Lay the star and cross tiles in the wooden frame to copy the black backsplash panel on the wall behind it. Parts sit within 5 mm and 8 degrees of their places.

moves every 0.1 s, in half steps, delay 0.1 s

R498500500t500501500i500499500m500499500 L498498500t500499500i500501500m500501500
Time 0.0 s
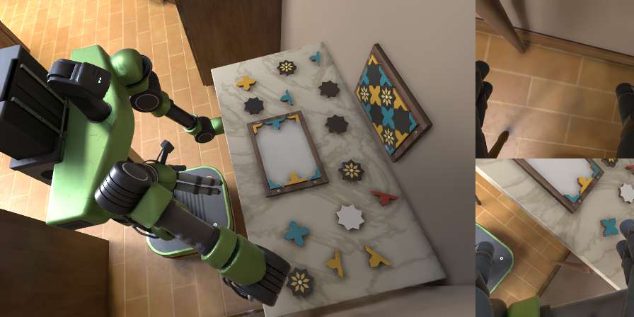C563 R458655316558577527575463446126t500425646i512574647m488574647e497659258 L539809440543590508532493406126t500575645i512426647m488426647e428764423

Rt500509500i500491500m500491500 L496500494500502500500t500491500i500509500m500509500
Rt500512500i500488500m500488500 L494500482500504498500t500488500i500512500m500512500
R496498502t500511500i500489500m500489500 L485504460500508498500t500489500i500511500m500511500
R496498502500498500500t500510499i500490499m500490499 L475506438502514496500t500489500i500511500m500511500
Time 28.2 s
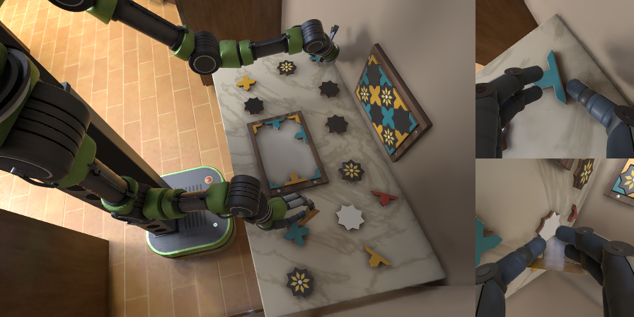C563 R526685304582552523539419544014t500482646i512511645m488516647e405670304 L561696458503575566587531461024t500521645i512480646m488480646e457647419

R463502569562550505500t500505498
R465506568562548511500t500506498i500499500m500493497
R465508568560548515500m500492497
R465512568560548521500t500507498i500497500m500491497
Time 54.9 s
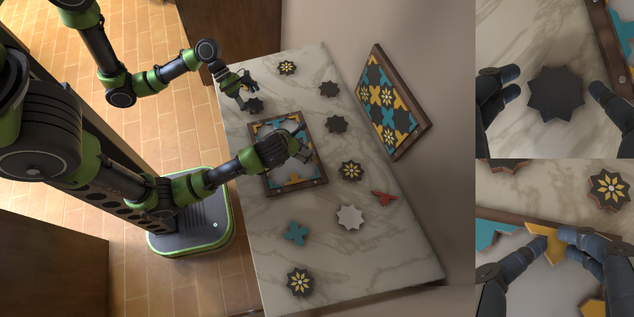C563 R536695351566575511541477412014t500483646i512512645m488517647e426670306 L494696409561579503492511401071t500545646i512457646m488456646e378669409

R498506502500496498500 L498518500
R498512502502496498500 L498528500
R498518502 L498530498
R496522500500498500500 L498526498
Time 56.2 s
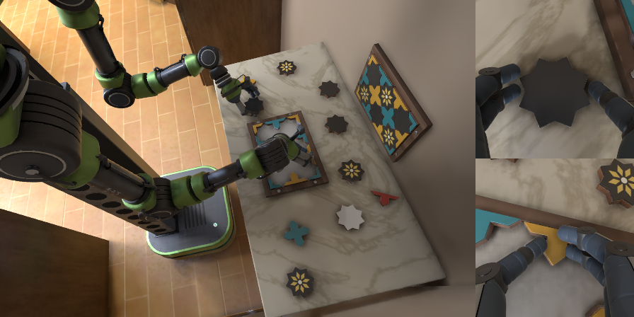C563 R536701352566574513543477413014t500483645i512512645m488517647e425670306 L494703409562579503492510401071t500545646i512457646m488456646e377669408

Rt500499500i500501500m500501500 Li500505500m500505500
Rt500498500i500503500m500502500 Lt500495500i500505500m500505500
Rt500496500i500504500m500503500 Lt500495500i500505500m500505500
Rt500496500i500504500m500503500 Lt500495500m500505500
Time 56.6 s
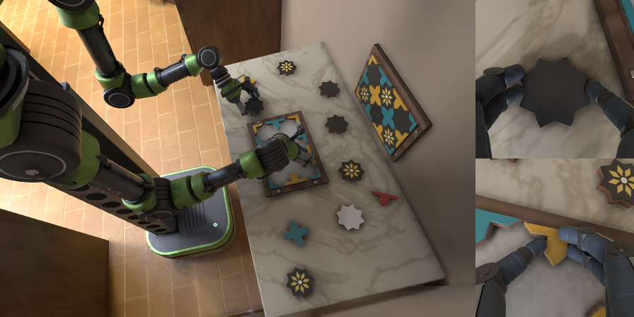C563 R536701352566574513543477413017t500482645i512513645m488520647e425670306 L494703409562579503492510401062t500541645i512463646m488461646e377669408

Rt500496500 Lt500494500i500503500
Rt500496501m500501500 Lt500482497i500512498m500513498
Rt500496501 Lt500470492i500520495m500522495
Rt500496501 Li500518496m500524495
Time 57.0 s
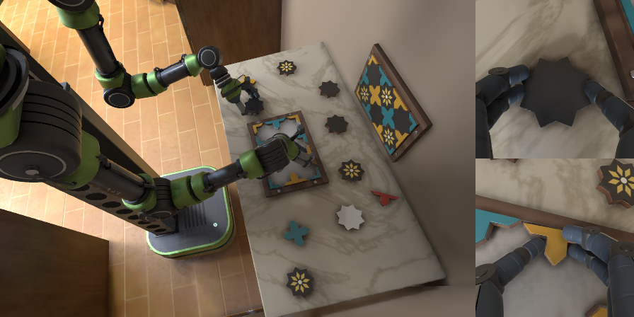C563 R536701352566574513543477413022t500480645i512516645m488522647e425670306 L494703409562579503492510401054t500537645i512471646m488462646e377669408

L498498500t500477494
R500500500t500496501 L498492500t500488498i500499501m500522497
R502500502 L498486500t500494500i500493503m500519498
R506500502 L498476500t500497500i500490503m500517499
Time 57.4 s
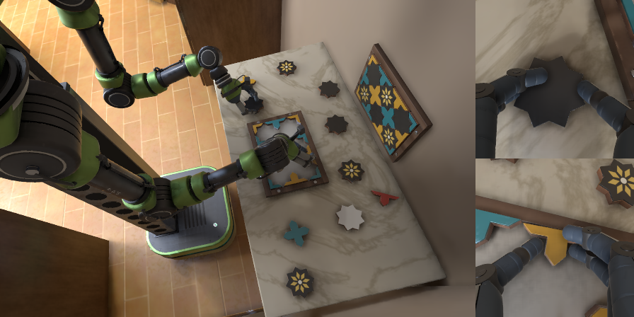C563 R536701352566574513543477413023t500479645i512516645m488522647e425670306 L494703409561579503492511401045t500532644i512483643m488458647e377669408

R508500502 L498472500t500498500i500491502m500514499
R508500502 L498472500t500498500i500493501m500512499
R506498502 L500476500t500497500i500495501m500510499
R502490500 L500484500t500497500i500496501m500509499
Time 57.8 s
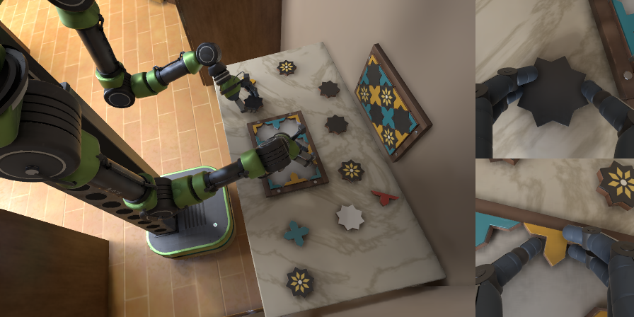C563 R537700352566574513543477413024t500477646i512516645m488521646e427670306 L493698409561579503492511401053t500537645i512473646m488460647e378669409

R498480500 L500490500i500498500
R496470500t500501500 Lt500495500i500501500m500511499
R496466500t500502499 L498496500t500493499m500512498
R496474500i500503501m500499500 Lt500492498i500503499m500513498
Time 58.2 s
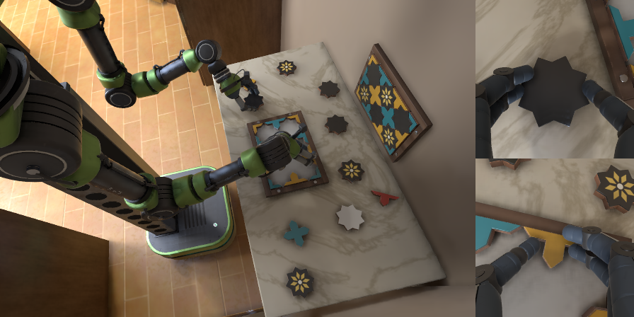C563 R537697352566574513543477413026t500476646i512516645m488522647e427670307 L494697409561579503492511401054t500538646i512471646m488461647e378669409

Lt500492499
Rt500501500i500503501 Li500501500m500510499
Lt500493500i500499501
hold
R500496498t500496500i500506500m500504500 L500498498t500495499i500499500m500509499
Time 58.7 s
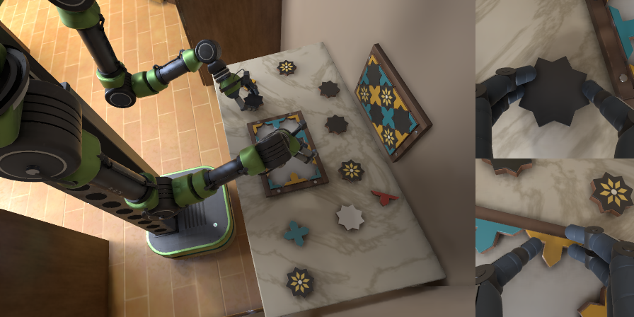C563 R537695352566574513544477413025t500478645i512519646m488521647e427670307 L494697409561579503492511401053t500537646i512472646m488461647e378669409

R514490492502502500500t500487500i500514500m500512500 L508490490500502500500t500495499i500499500
R536480482504504502500t500479500i500521500m500520500 L522480478502504500500t500496499i500498500m500508499
R576474465508506502500t500481500i500519500m500519500 L547468455504510500500t500495499i500499500m500509499
R609476450512510504500 L571462433506514498500t500493500i500501500m500511499
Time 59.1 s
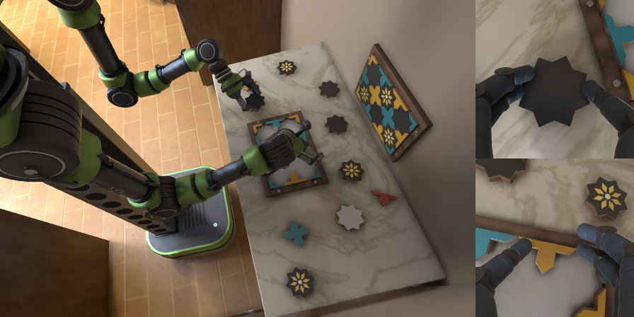C563 R543692349565574514542479412060t500460646i512537647m488537647e433669307 L497694406561579503489512401055t500538645i512471646m488461647e382670410

R633494440514512504500 L591468415508518498500t500491499i500502499m500512498
R635514438514512502500 L601480407510520498500m500513498
R607526451510510502500 L599500407510520498500t500492499m500511499
R572526465508506500500i500501500 L589516413508518498500t500493499
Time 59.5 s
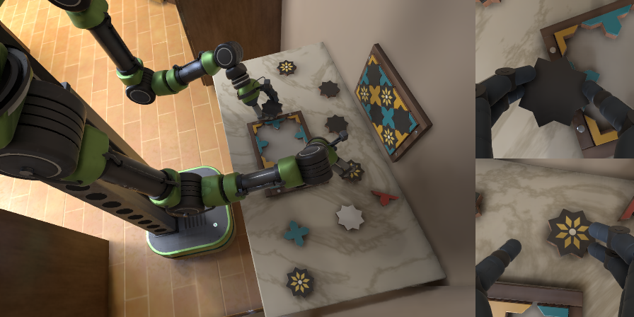C563 R566694339565575515536487408070t500455645i512543647m488543647e451664307 L515691390562578500479518404053t500537646i512473645m488461647e402670412

R536516482 L567524433506514498500t500494499i500499501m500510499
L543520455504510498500
L522514478502506498500m500510499
hold
